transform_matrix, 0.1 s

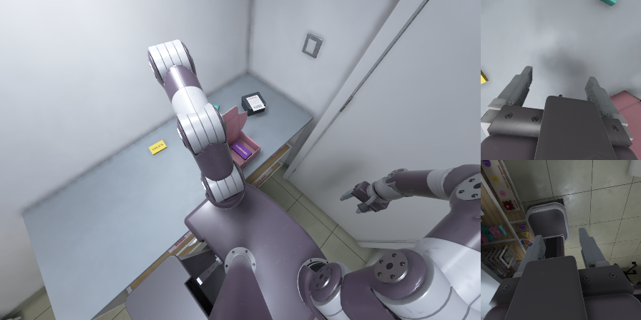R 397 -182 139, -10 0 -100, -1 -100 0, 60. L 227 613 131, 18 18 -97, 76 -65 2, 94. Base. Camera -14 46 798, 32 31 -89, 70 -71 0
right matrix: 0.995 -0.009 -0.098 0.397 -0.009 -1.000 0.003 -0.182 -0.098 -0.003 -0.995 0.139; gripper: 0.060
left matrix: 0.623 0.760 0.184 0.227 0.738 -0.649 0.184 0.613 0.260 0.021 -0.965 0.131; gripper: 0.094
base: 0.000 0.000 0.000

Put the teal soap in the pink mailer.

right matrix: 0.995 -0.009 -0.098 0.397 -0.009 -1.000 0.004 -0.182 -0.098 -0.003 -0.995 0.139
left matrix: 0.661 0.713 0.235 0.282 0.682 -0.701 0.207 0.643 0.312 0.024 -0.950 0.120
